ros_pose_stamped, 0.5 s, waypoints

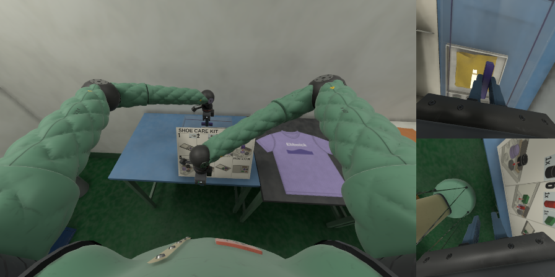R 443 28 125, 0 0 -100, 100 -8 0, 26. L 867 6 113, 0 0 -100, 100 -8 0, 16. Base. Head 0 48. Camera 146 0 776, 66 0 -75, 0 -100 0
right_pose: {position: {x: 0.4431, y: 0.0278, z: 0.1248}, orientation: {x: -0.735, y: -0.678, z: 0.001, w: 0.002}}
right_gripper: {position: 0.0260}
left_pose: {position: {x: 0.8673, y: 0.0057, z: 0.1126}, orientation: {x: -0.736, y: -0.677, z: -0.001, w: 0.002}}
left_gripper: {position: 0.0156}
base: {forward: 0.0000, left: 0.0000, turn_left: 0.000}
head: {pan: -0.002, tilt: 0.839}

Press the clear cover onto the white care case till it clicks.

right_pose: {position: {x: 0.4429, y: 0.0268, z: 0.1249}, orientation: {x: -0.735, y: -0.678, z: 0.001, w: 0.001}}
left_pose: {position: {x: 0.8301, y: -0.1133, z: 0.1093}, orientation: {x: -0.733, y: -0.681, z: 0.000, w: 0.002}}
left_gripper: {position: 0.0000}
base: {forward: -0.0001, left: 0.0000, turn_left: 0.000}
